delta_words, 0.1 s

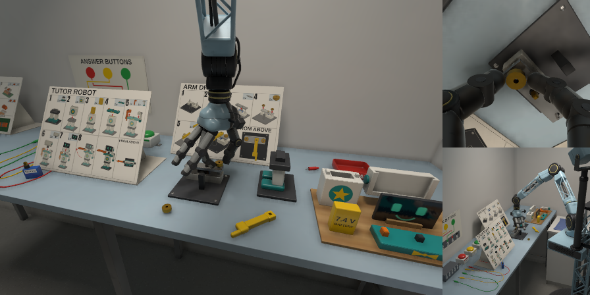R -5 286 553, 0 100 -1, -85 -1 -52, 26, tips 0 -26 176, 30 120 161, 0 23 178, -30 124 157. Base. Camera 369, 0 41 91, 100 0 0

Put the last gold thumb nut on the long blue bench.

R right 0 close 19t500505500i500504496m500495500r500500500
